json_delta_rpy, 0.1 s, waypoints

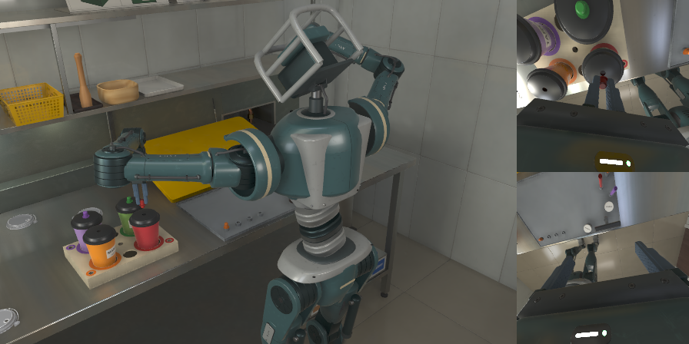R 401 -338 434, 0 0 -100, 0 -100 0, 110. L 434 351 202, 0 0 -100, -49 -87 0, 13. Base. Camera -814 840 902, 72 -55 -43, -61 -79 -2

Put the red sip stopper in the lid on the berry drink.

{"right": {"position": {"x": 0.1, "y": 0.5, "z": -0.1}}, "left": {"position": {"x": -1.2, "y": -1.6, "z": -24.0}, "rotation": {"roll": -0.2, "pitch": 0.1, "yaw": 0.5}, "grip": 0.08}, "base": {"forward": -0.2, "left": 0.3, "turn_left": 0.0}}
